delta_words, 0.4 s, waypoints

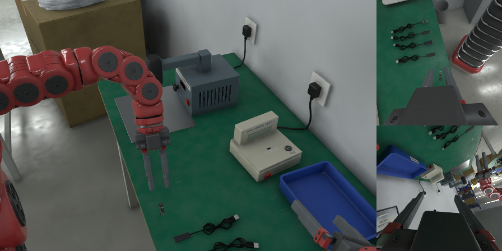R 228 535 367, -13 42 90, -90 -42 7, 80. L -78 681 560, 11 87 -49, -97 0 -23, 26. Camera 796, -1 66 75, 100 1 0

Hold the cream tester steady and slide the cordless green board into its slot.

R down 81 tipaway 0 L down 80 tipaway 0
